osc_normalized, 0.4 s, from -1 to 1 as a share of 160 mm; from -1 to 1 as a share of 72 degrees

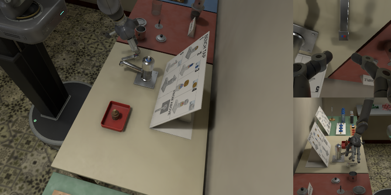R 511 152 101, 38 22 -90, -42 91 4, 39, tips 0 -33 175, 30 119 162, 0 30 177, -30 124 157. Camera 695 -588 786, -7 54 -84, 97 24 8

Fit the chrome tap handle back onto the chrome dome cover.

[-0.017, 0.019, -0.178, -0.001, -0.008, 0.027, 0.43, 0.000, 0.000, 0.000, 0.000, 0.008, -0.007, 0.000, 0.000, 0.000, 0.000, 0.000, 0.000]
